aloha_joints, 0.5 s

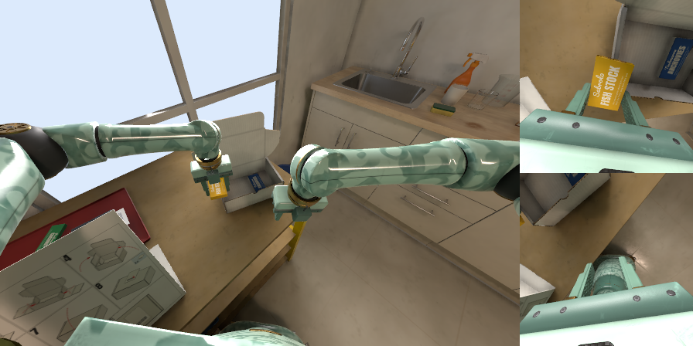R joints 94 26 -98 119 102 -90 112, 389 -38 969, 13 13 -98, 19 -98 -11, 45. L joints 91 39 -100 97 113 -93 111, 486 191 925, -2 0 -100, 41 -91 -1, 54. Torso joints 350. Base. Camera 141 9 1387, 68 8 -73, 11 -99 0
[1.583, 0.678, -1.742, 1.685, 1.967, -1.625, 1.934, 0.49, 1.637, 0.452, -1.718, 2.085, 1.774, -1.577, 1.948, 0.41, 0.350, 0.000, 0.000, 0.000]

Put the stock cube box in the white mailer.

[1.548, 0.384, -1.696, 1.208, 2.009, -1.629, 1.837, 0.44, 1.637, 0.451, -1.718, 2.085, 1.773, -1.576, 1.949, 0.41, 0.350, 0.000, 0.000, 0.000]
